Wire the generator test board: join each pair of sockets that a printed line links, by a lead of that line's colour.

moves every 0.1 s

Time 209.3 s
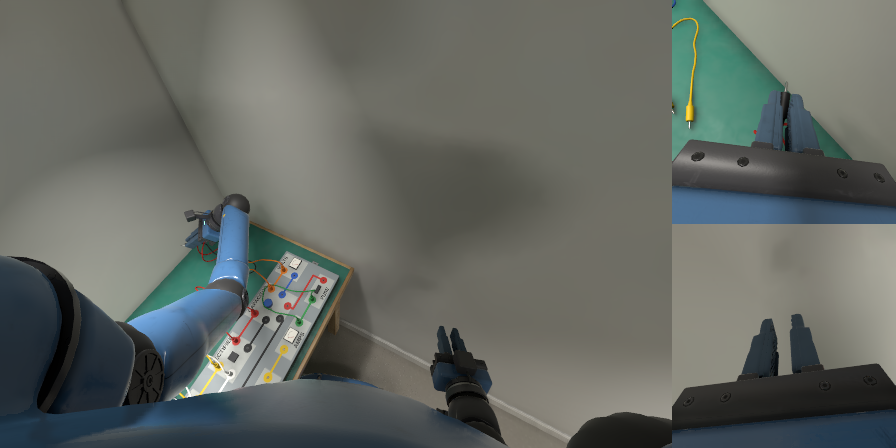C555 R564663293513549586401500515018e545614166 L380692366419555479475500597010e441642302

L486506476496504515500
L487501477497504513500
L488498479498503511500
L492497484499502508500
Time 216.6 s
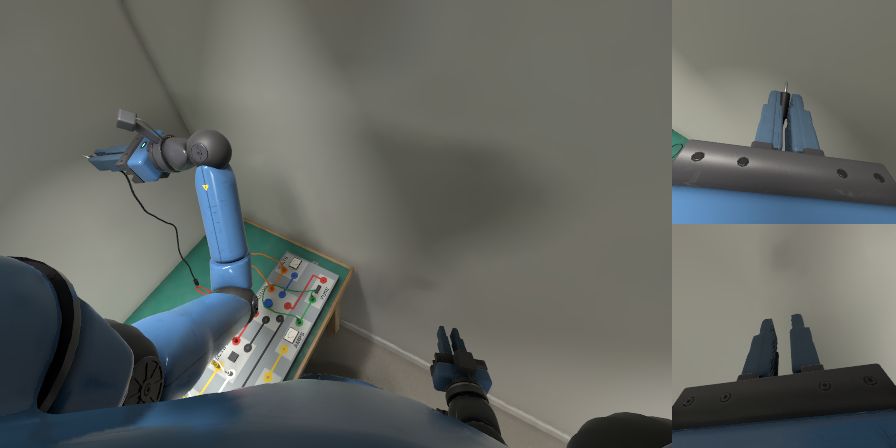C555 R564663293513549586401500515018e545614166 L384591355401513503503500600010e446643300

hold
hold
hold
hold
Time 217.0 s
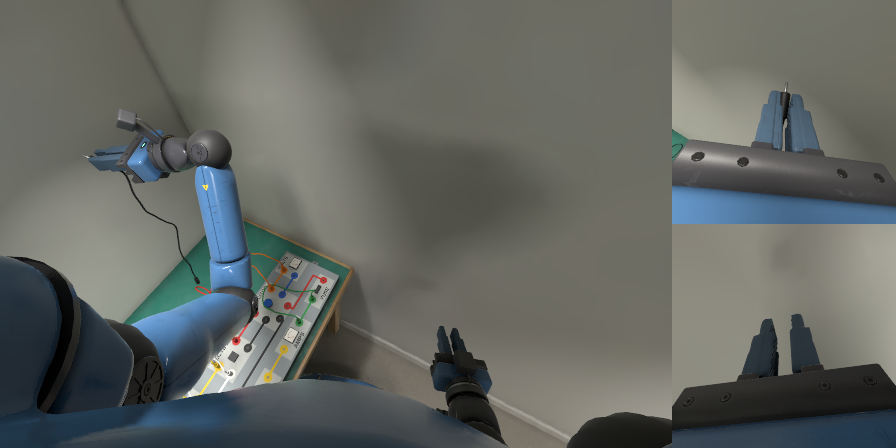C555 R564663293513549586401500515018e545614166 L384591355401513503503500600010e446643300

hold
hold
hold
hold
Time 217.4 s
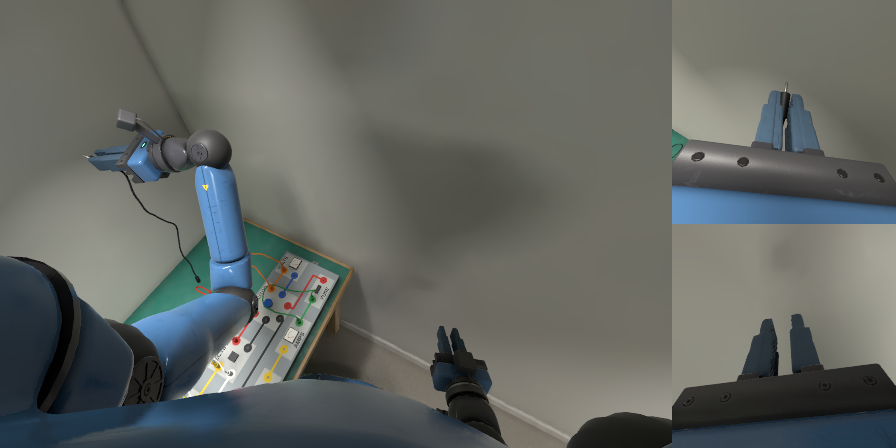C555 R564663293513549586401500515018e545614166 L384591355401513503503500600010e446643300

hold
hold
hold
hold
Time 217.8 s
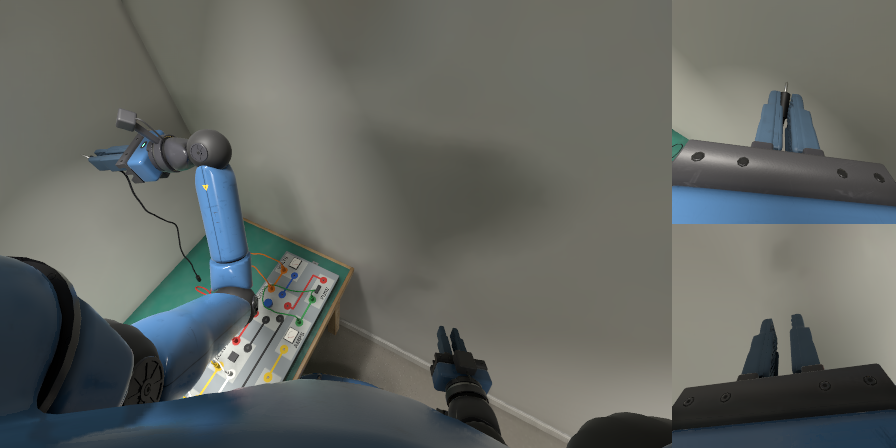C555 R564663293513549586401500515018e545614166 L384591355401513503503500600010e446643300

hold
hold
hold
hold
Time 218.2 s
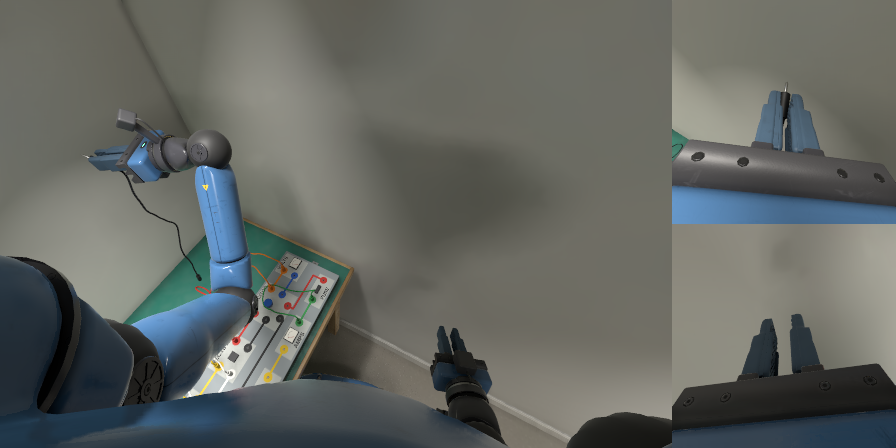C555 R564663293513549586401500515018e545614166 L384591355401513503503500600010e446643300

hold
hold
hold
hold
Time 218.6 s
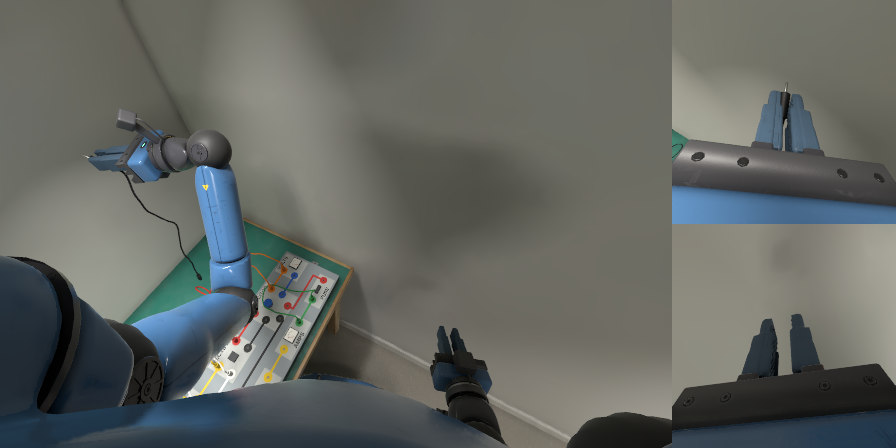C555 R564663293513549586401500515018e545614166 L384591355401513503503500600010e446643300

L493504494504499499500
L484508487508497497500
L477510481511495495500
L473512478514494493500
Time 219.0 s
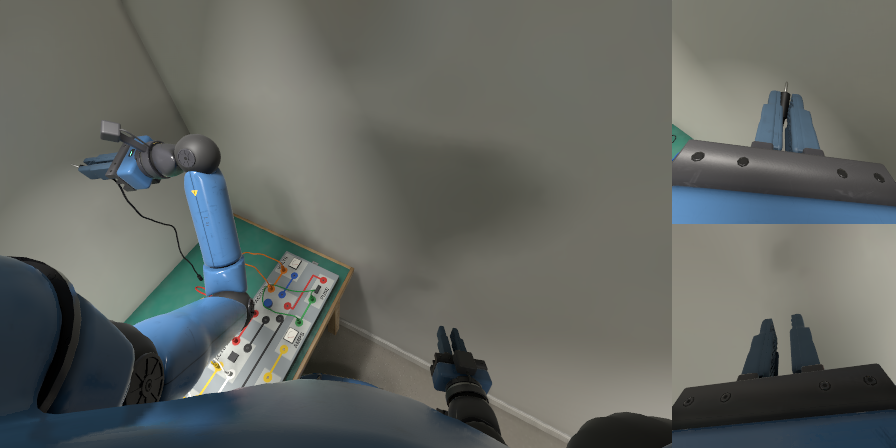C555 R564663293513549586401500515018e545614166 L378594350401517500499489599010e443644298

L471514477515494493500
L471514478516494493500
L472516479516494493500
L474519481515493492500
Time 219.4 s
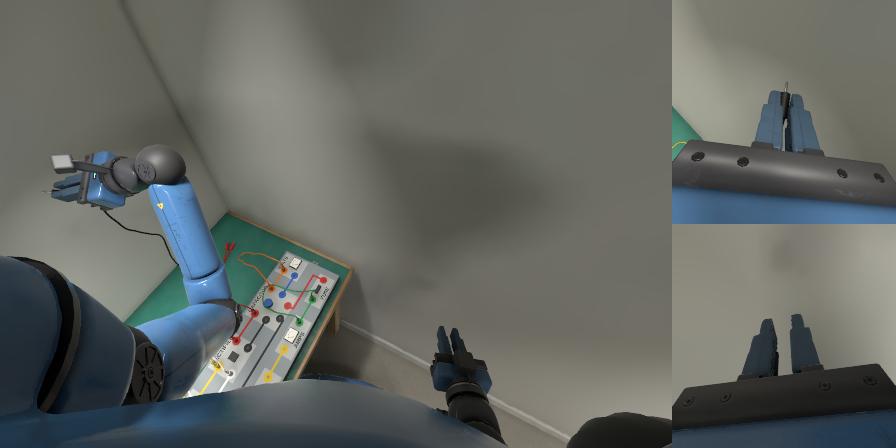C555 R564663293513549586401500515018e545614166 L365600340404528497487466593010e438646294

L479524487515493492500
L485529494515494492500
L493533501515494492500
L501534507516494492500
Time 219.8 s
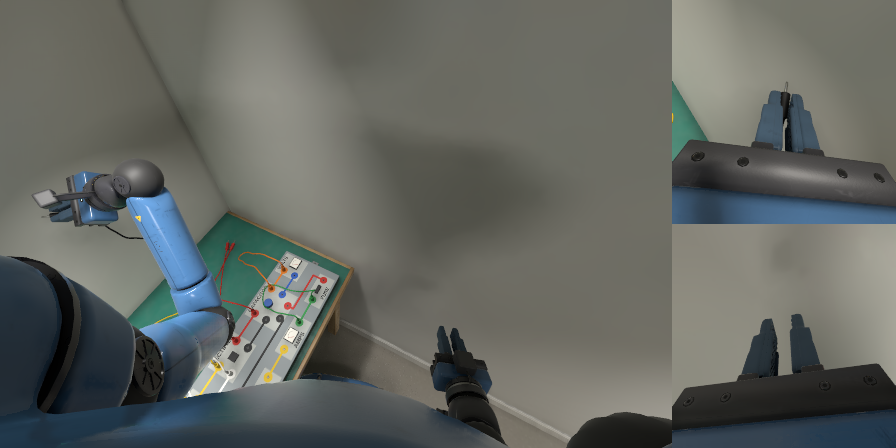C555 R564663293513549586401500515018e545614166 L358613337409540495473448581010e435647289

L507533512516494493500
L511532513516494493500
L514531513515494492500
L516529513515495492500
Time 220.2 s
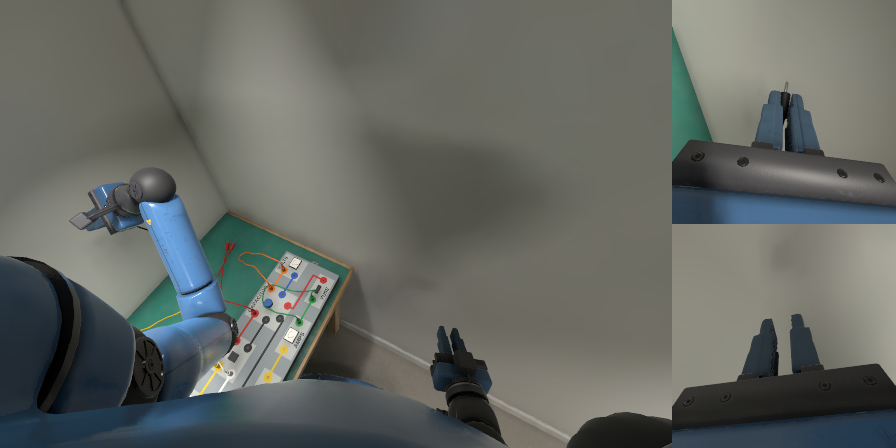C555 R564663293513549586401500515018e545614166 L362627342414551498460434564010e437648287

L519527513516495492500
L522526513516494492500
L523525512516494493500
L525524510516494493500
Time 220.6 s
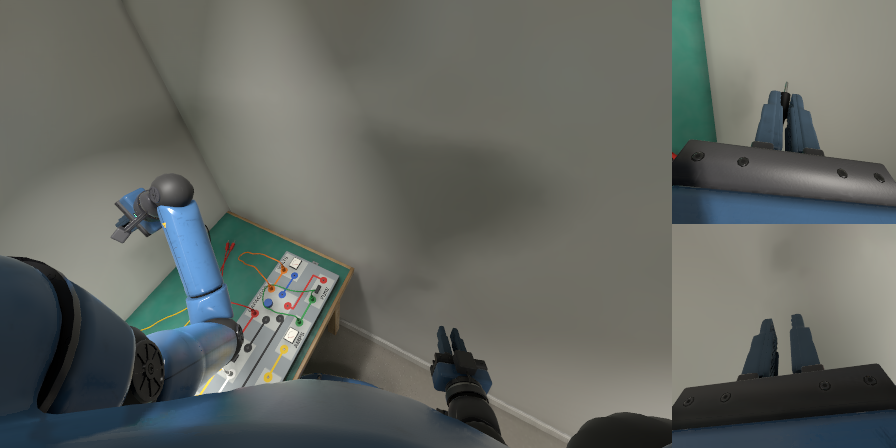C555 R564663293513549586401500515018e545614166 L372639348420560505447426542010e440650283

L527523509516494492500
L528522507516494492500
L530522504516494492500
L532521501516494492500
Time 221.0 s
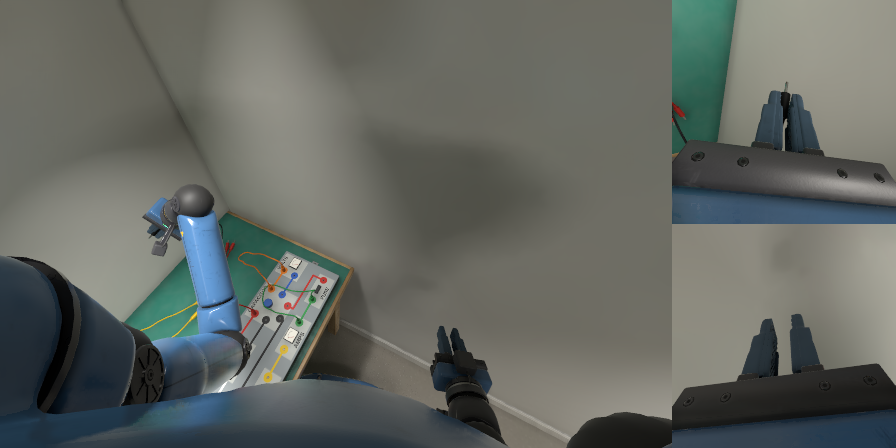C555 R564663293513549586401500515018e545614166 L382648351426566512437425521010e444652277

L532520496515494492500
L533519492515493492500
L534517489515493492500
L534516486515493492500
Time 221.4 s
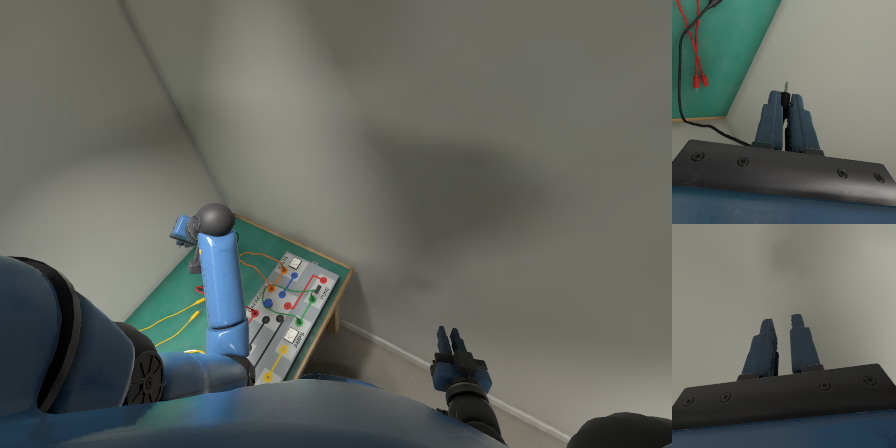C555 R564663293513549586401500515018e545614166 L397657349432570521428431497010e448654265

L534516483515493492500
L535516482515494491500
L535517482515494491500
L536519480515493491500
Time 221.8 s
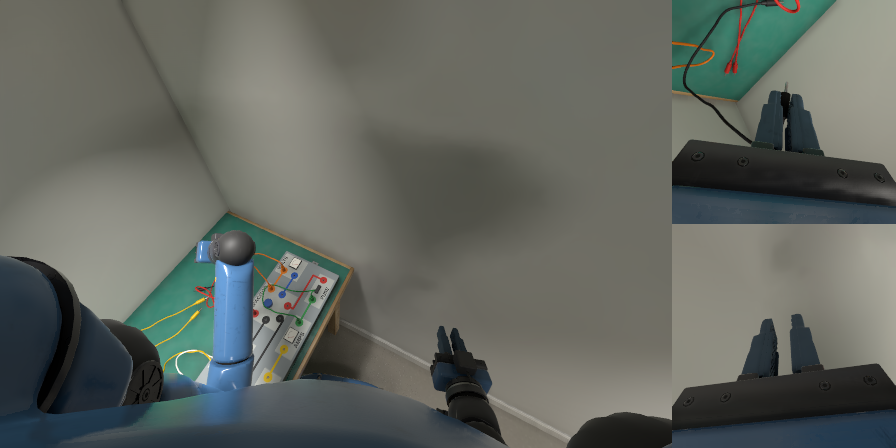C555 R564663293513549586401500515018e545614166 L415665341439573532421446473010e449654248

L536520479515493491500
L535522478515494491500
L534525476515494490500
L533528474514495490500
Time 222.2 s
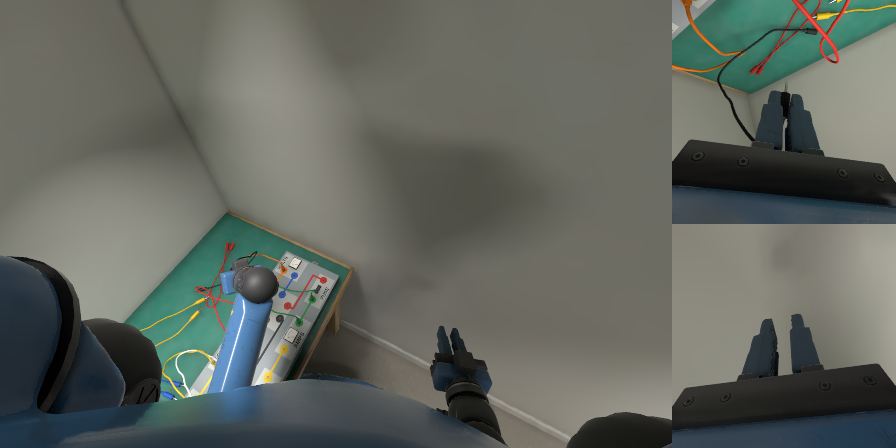C555 R564663293513549586401500515018e545614166 L430675331445572543418465454010e442650230

L531531473513496490500
L528532474512497490500
L523536476511498491500
L519539479510498491500
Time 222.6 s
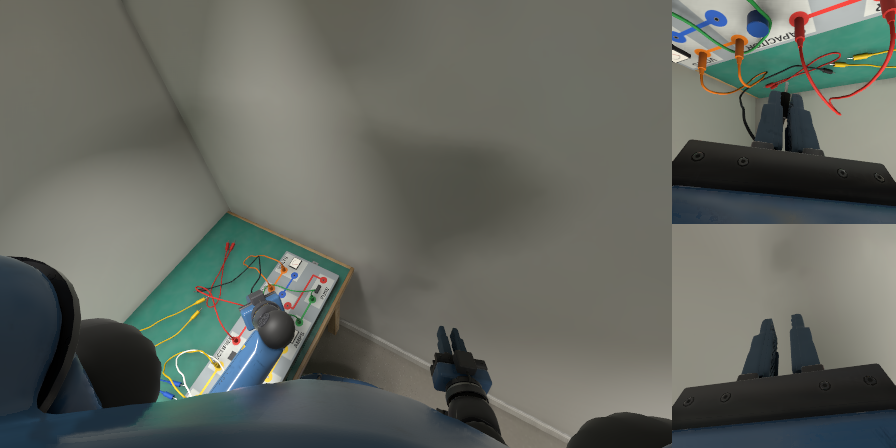C555 R564663293513549586401500515018e545614166 L443689320453570554417487445010e426644222

L514534481508500492500
L509527483507502493500
L505522489
L502518496
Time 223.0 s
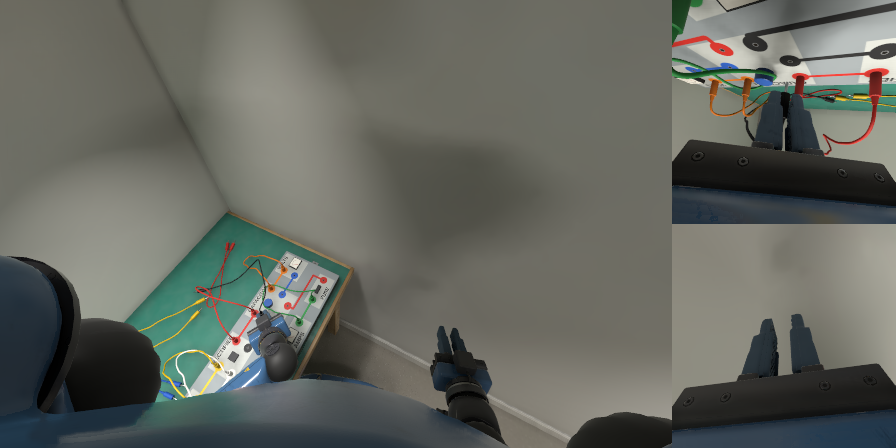C555 R564663293513549586401500515018e545614166 L447702313460568562416500445010e414640224

L501510500500500499500
hold
L500500500
hold
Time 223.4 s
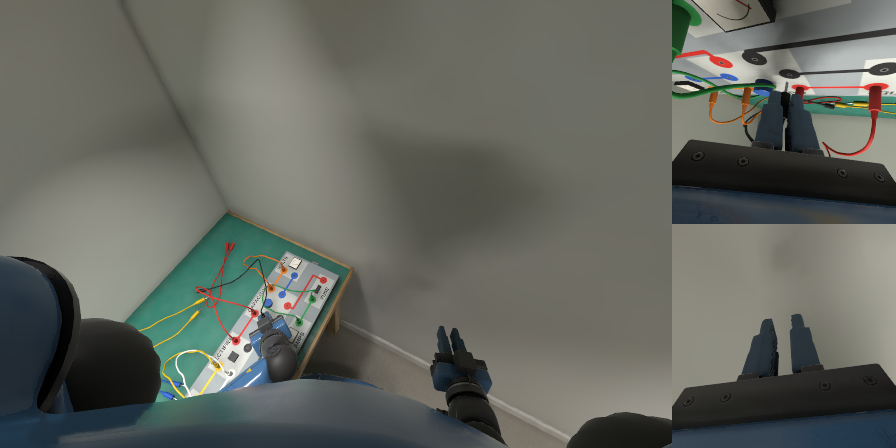C555 R564663293513549586401500515018e545614166 L447705312460568562416501445010e414641225

hold
L499503499500500501500
L499506499
L499506500
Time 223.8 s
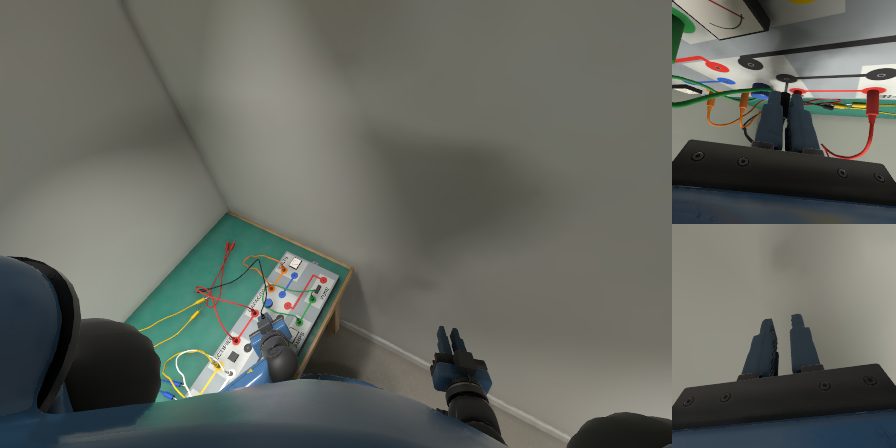C555 R564663293513549586401500515018e545614166 L447707312460568562416500445010e415641225

L500505500
L500504500
L500504500499499500500
hold
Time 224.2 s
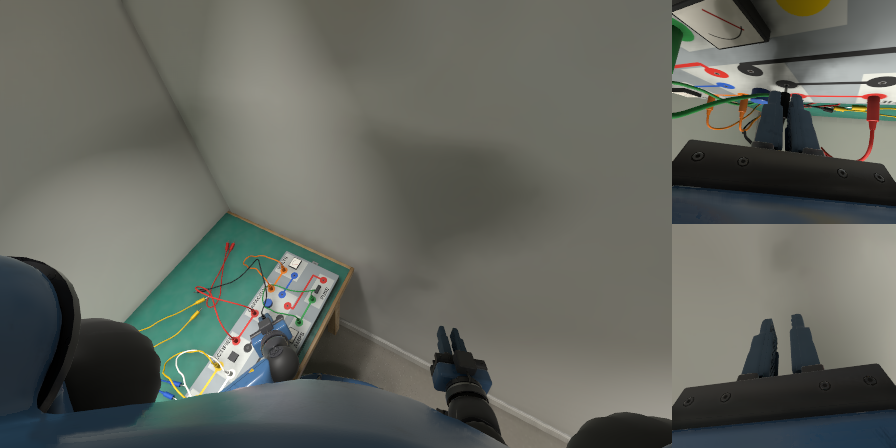C555 R564663293513549586401500515018e545614166 L447708312459568561417500445010e415641226

hold
L499507500
L499511500499500499500
L499511500498500499500
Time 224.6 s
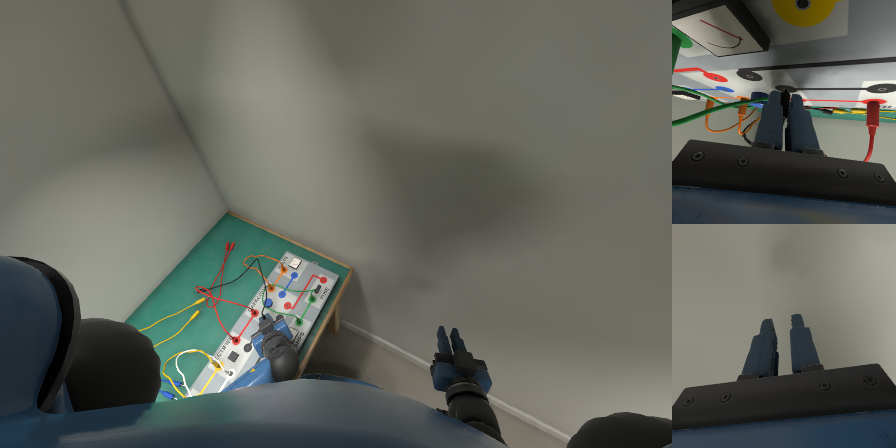C555 R564663294513549586401500515018e545614166 L447710313459567562417500445010e415642226

L499512500497500498500
hold
L499507500499501500500
L499504500
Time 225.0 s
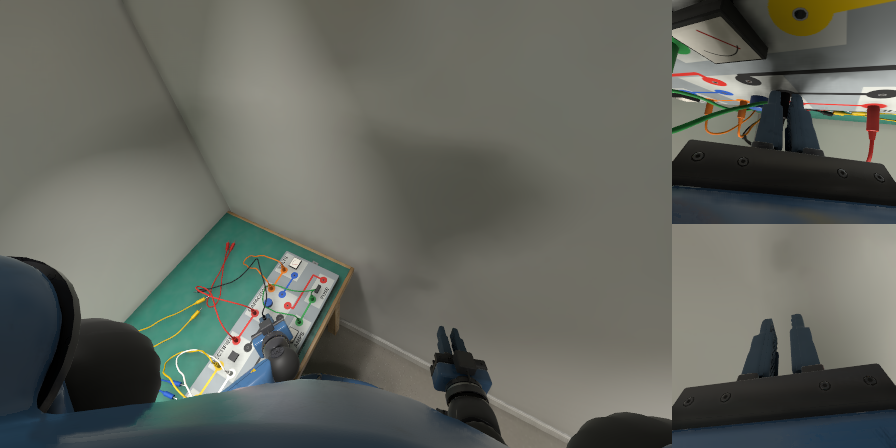C555 R564663294513549586401500515018e545614166 L447711313460567562416500445010e416642226

L499500499499500500500
hold
L499499499
hold
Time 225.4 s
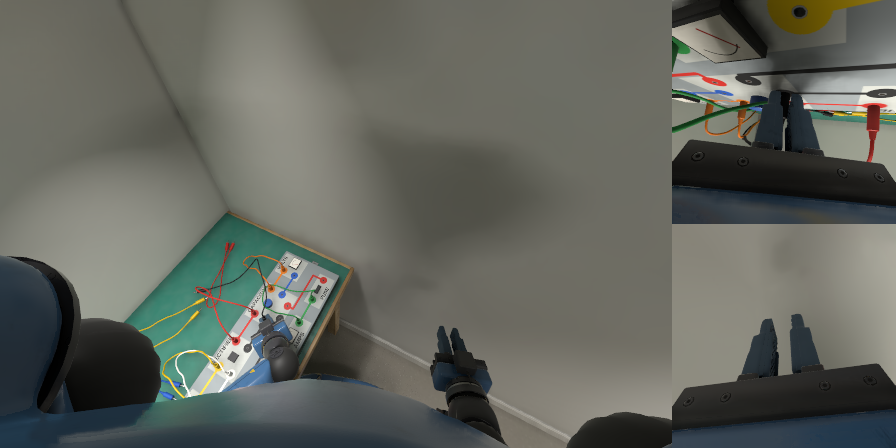C555 R564663293513549586401500515018e545614166 L447711312460568561416500445010e416642226

hold
L500499499500500500510
L500499499499500500508
hold
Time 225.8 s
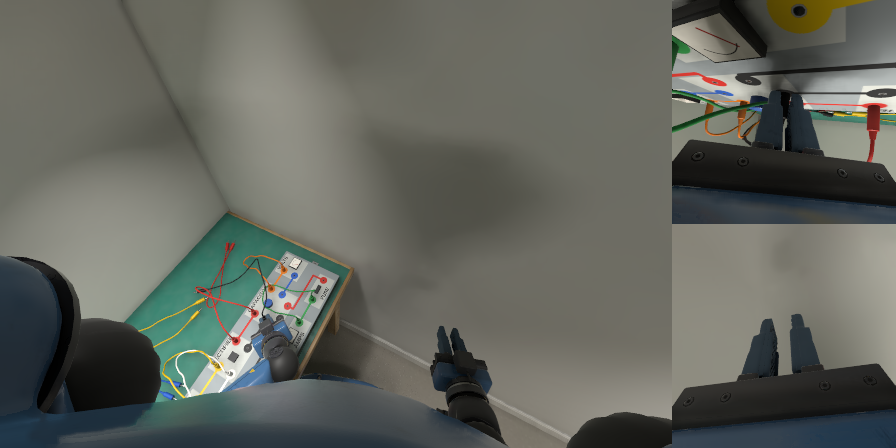C555 R564663293513549586401500515018e545614166 L447711312460568561416500445012e416642225

hold
hold
hold
L500498500
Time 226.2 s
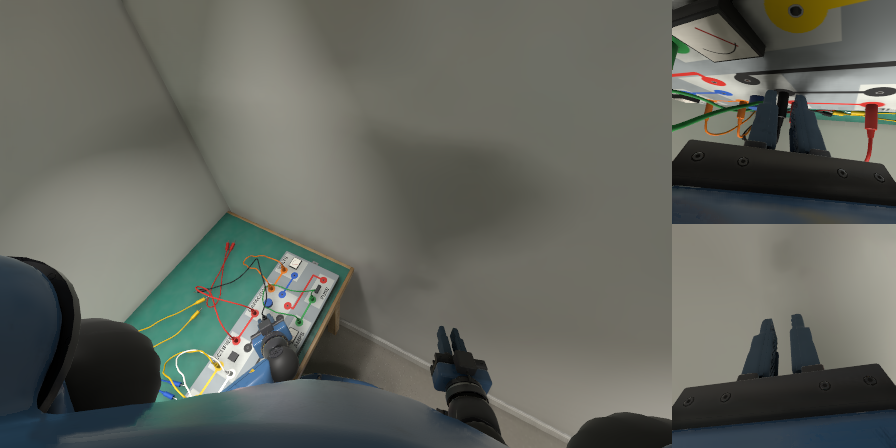C555 R564663293513549586401500515018e545614166 L447710312460568561416500445018e416642226

L503489495501500500500
L506479491500500501500
L504473494496502504500
L499472500491505508500
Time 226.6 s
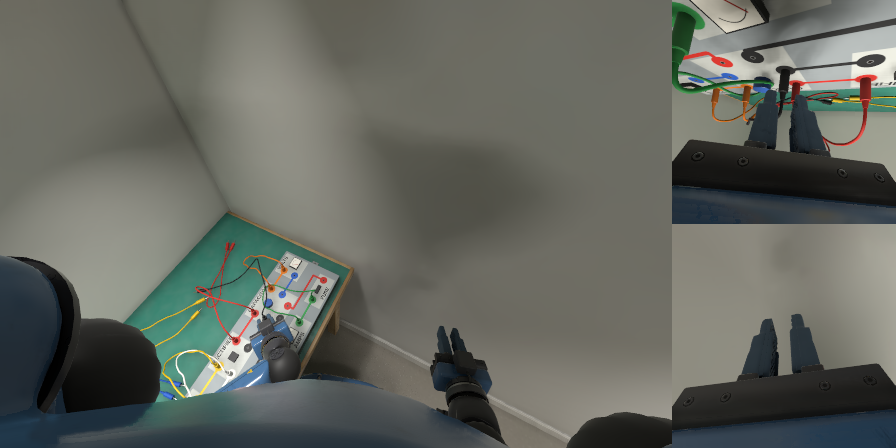C555 R564663293513549586401500515018e546614166 L449701310459569559415494448018e411640228

L495476506488507510500
L493481510488508511500
L491486512488509511500
L490489513487509510500
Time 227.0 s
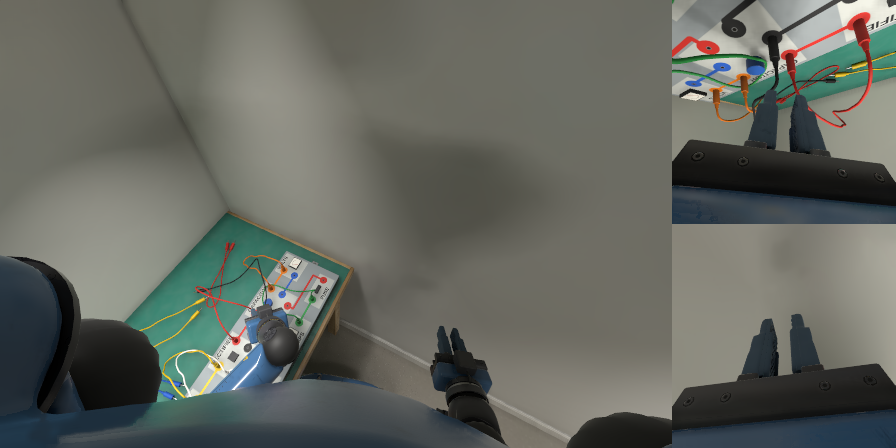C555 R564663293513549586401500515018e545614166 L445693314454573551412472462018e420642223

L488491513487510510500
L488492513488510510500
L487494513488511509500
L487495514487511509500
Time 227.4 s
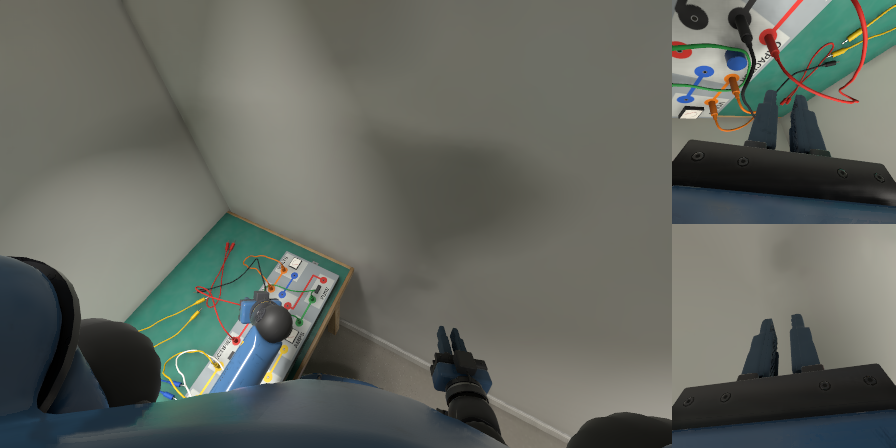C555 R564663293513549586401500515018e545614166 L439690320452576544413454483018e431645222

L486495514487511509500
L486496514487511508500
L485497514487511507500
L484497514487512507500
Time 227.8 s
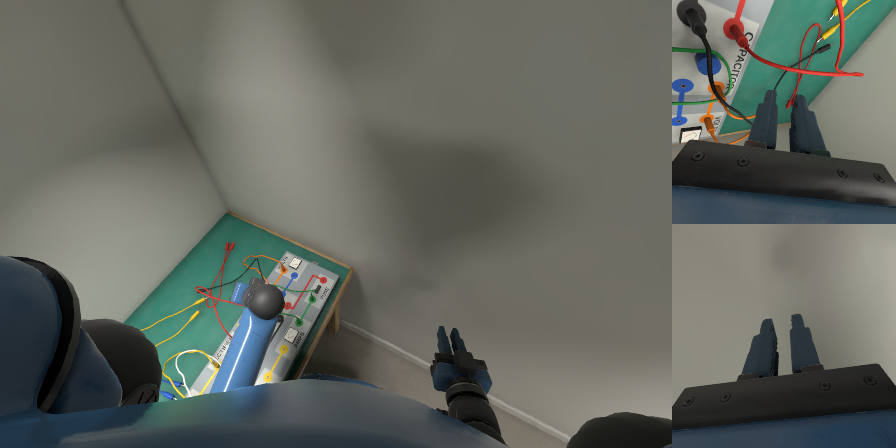C555 R564663293513549586401500515018e545614166 L433688326450578537418443508018e441648226

L484497514487512507500
L484498513486512506500
L484498513486512506500
L484499513486512506500
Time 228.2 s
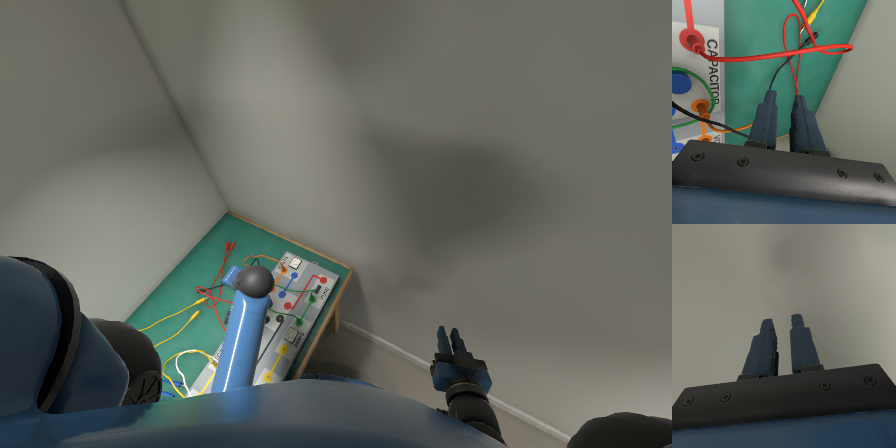C555 R564663293513549586401500515018e545614166 L426688332449580530427441535018e447651234

L483499513487512505500
L482500513486511505500
L482501512486511504500
L482502511486512504500
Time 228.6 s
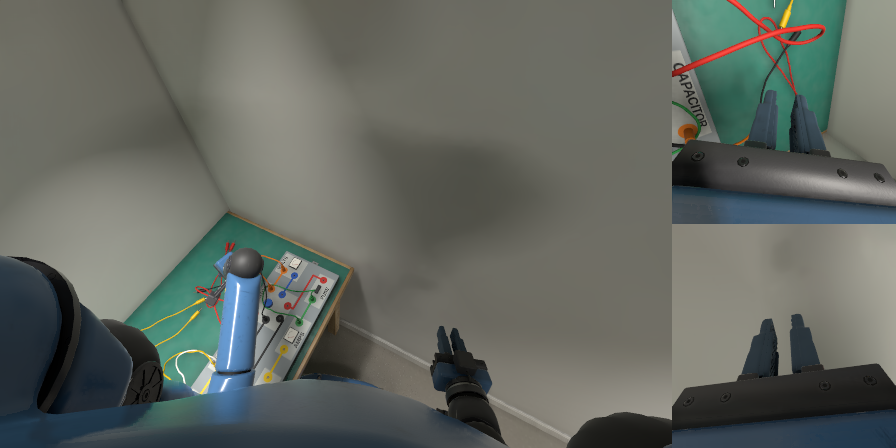C555 R564663293513549586401500515018e545614166 L418688337448583522439446559018e450653245

L482504510485511504500
L481505510485511504500
L481507509485511503500
L481510507484510503500
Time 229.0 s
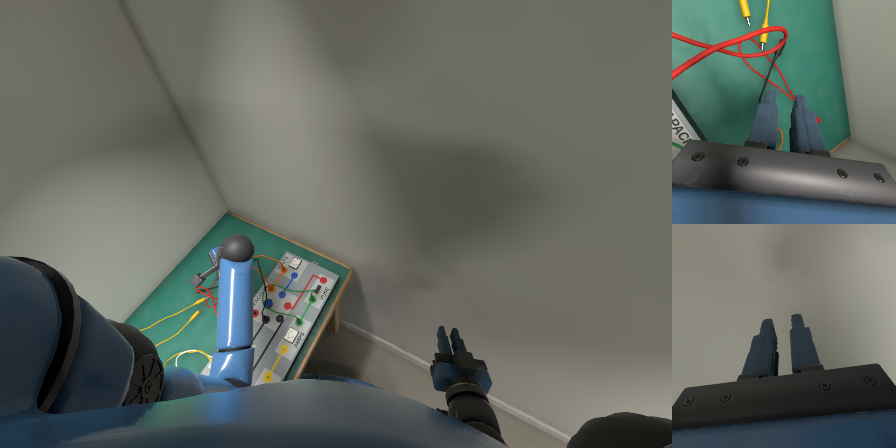C555 R564663293513549586401500515018e545614166 L409691342447584511454460579018e450654255

L480513506484509503500
L479517504484508503500
L479522502484508503500
L478526500484507503500
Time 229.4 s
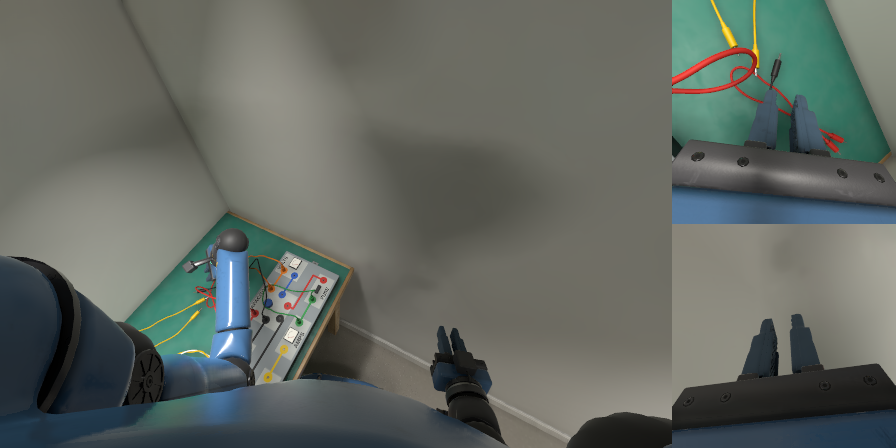C555 R564663293513549586401500515018e545614166 L400700343443582497466480592018e448654265

L480528497485505503500
L482529494486504503500
L486526494489503502500
L489520494492502502500
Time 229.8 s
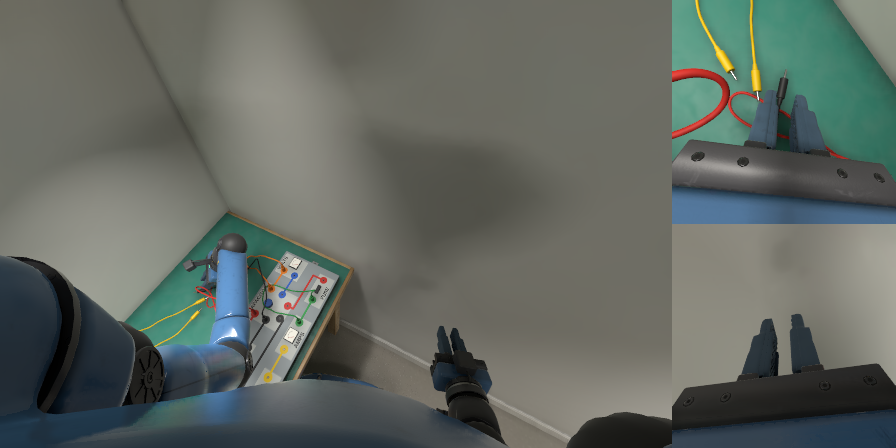C555 R564663293513549586401500515018e545614166 L393711341440579485471496596018e446653273

L494511496495501501500
hold
hold
hold
L495506500500502503500
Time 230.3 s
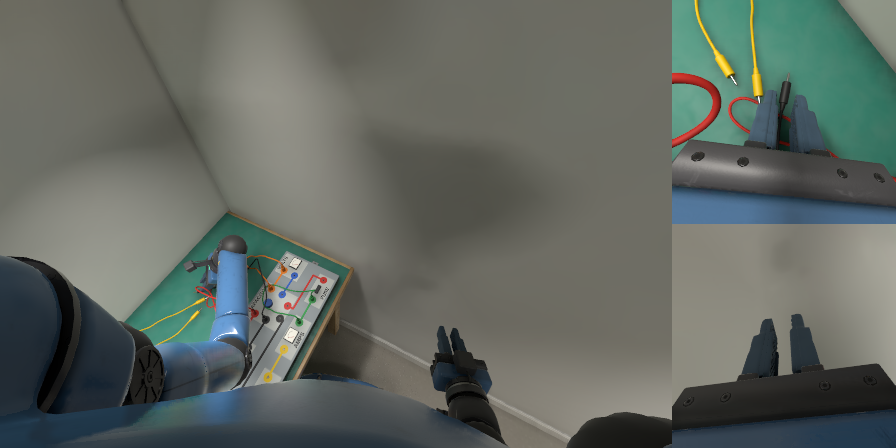C555 R564663293513549586401500515018e545614166 L391714340439577482472500596018e445652274

L490512499500504505500
L489513498499503504500
L491512498499502502500
L494508499500501501500
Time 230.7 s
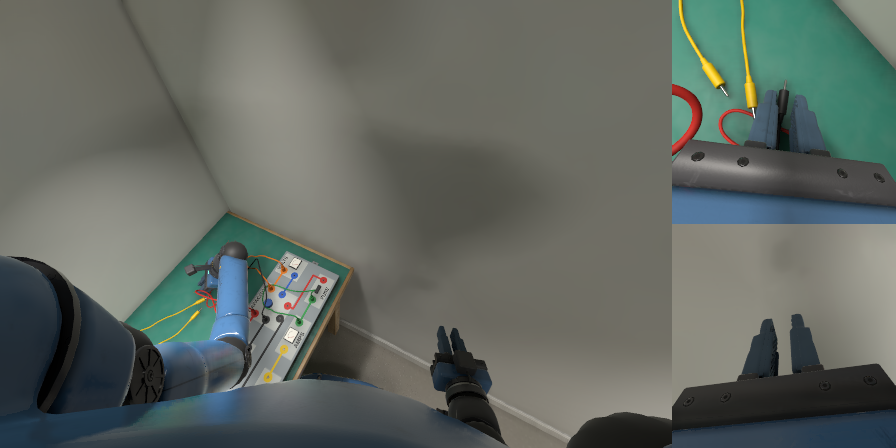C555 R564663293513549586401500515018e545614166 L387719339434574484476500597018e445652275

L497505499
L499502500
hold
L500500500500500500482
hold
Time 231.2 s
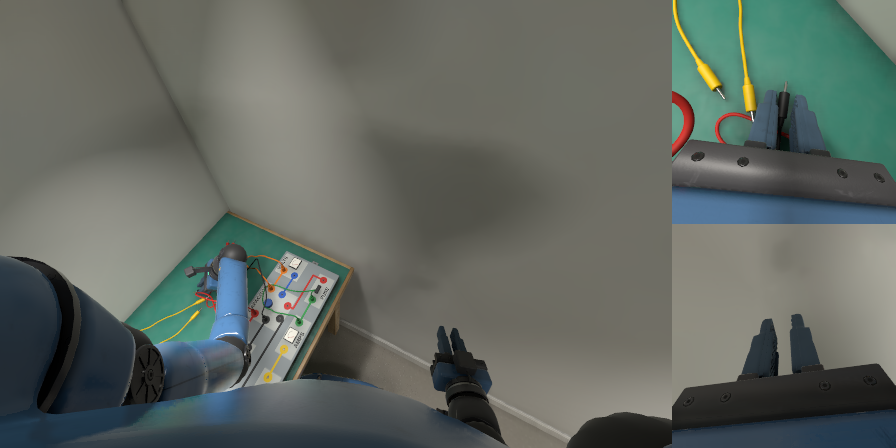C555 R564663293513549586401500515018e545614166 L386720339434574484476500597018e445652275

hold
hold
hold
hold
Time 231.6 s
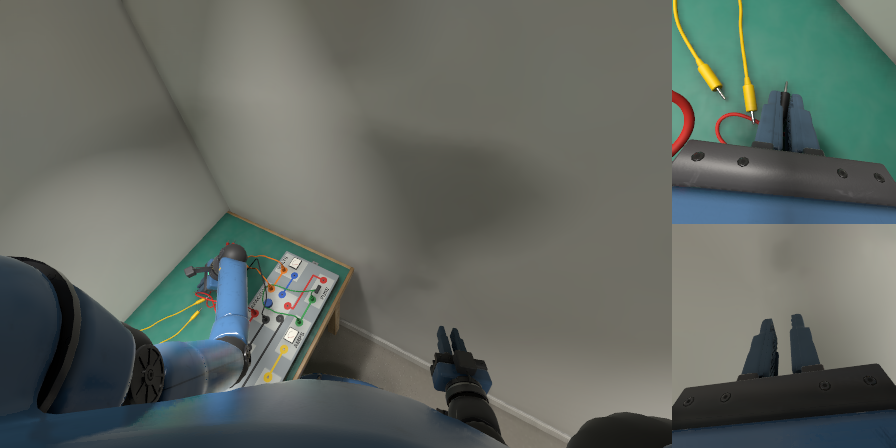C555 R564663293513549586401500515018e545614166 L386720339434574484476500597010e445652275

hold
hold
L502488501501500498500
L503476502501498496500
L500470502502494493500
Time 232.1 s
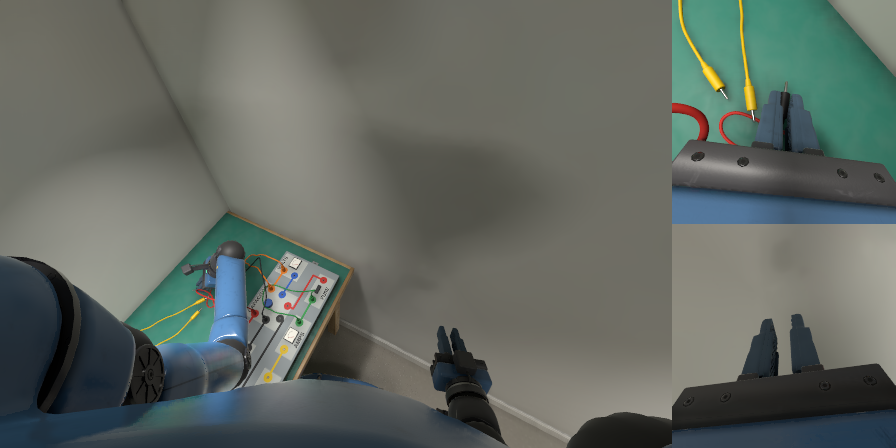C555 R564663293513549586401500515018e545614166 L387717340436575485476499597010e445652274

L497468504504489491500
L499469508506486491500
L502471512507485493500
L503477511508485494500
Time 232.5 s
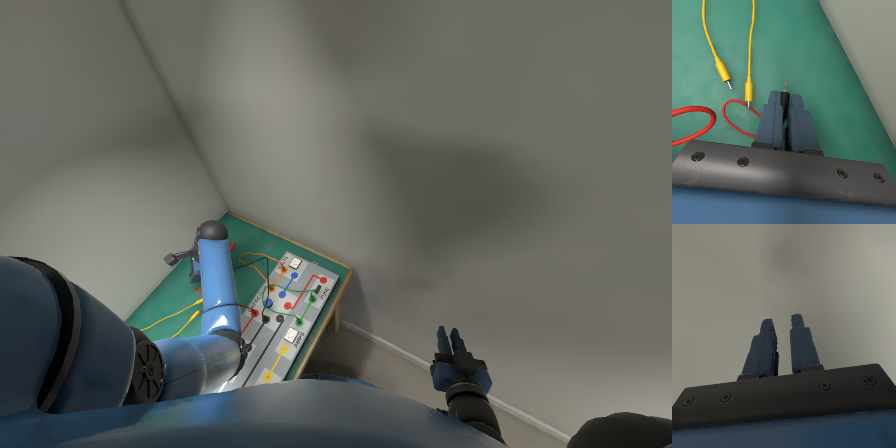C555 R564663293513549586401500515018e546614166 L387702343450584481457495590010e442651279

L504483509510485495500
L506488506511486497500
L506490505511486498500
L507491503511486499500
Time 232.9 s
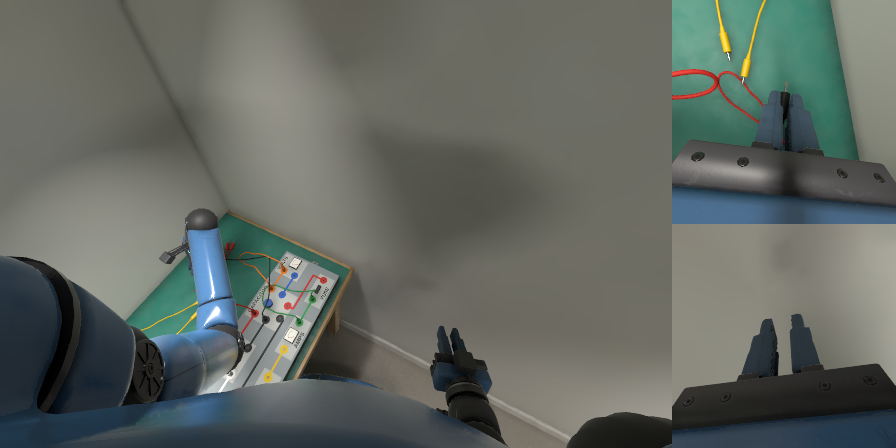C555 R564663293513549586401500515018e545614166 L389696346459590485438485577010e441651280

L509490503512486500500
L510488502512486501500
L511486501512486501500
L511485499511486502500
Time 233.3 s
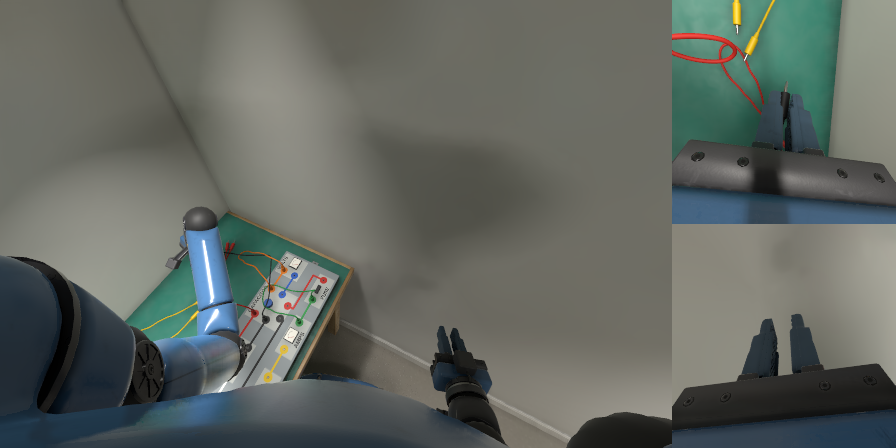C555 R564663293513549586401500515018e546614166 L393690347460592493423471558010e443652277

L511483497511487502500
L513484496512487502500
L514485495512486502500
L514486493512486502500
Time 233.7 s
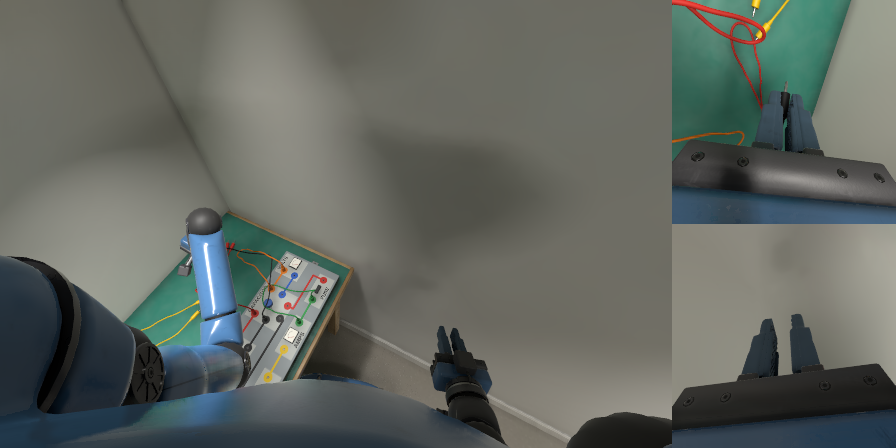C555 R564663293513549586401500515018e545614166 L399683346458591501415460534010e445653271

L515486491511486502500
L516487490511486502500
L516489489512487502500
L515490487512487502500
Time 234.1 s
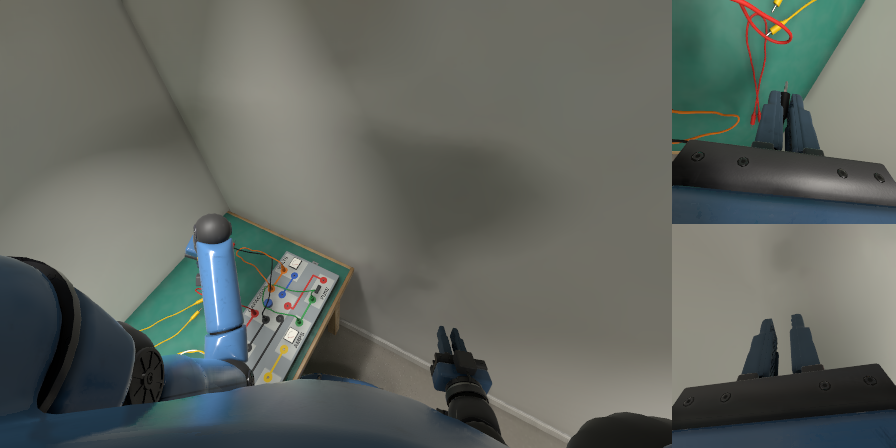C555 R564663293513549586401500515018e545614166 L406678341454588508412453508010e448654263

L515491486511486502500
L515492484511486502500
L514494483512486502500
L513496482512486502500
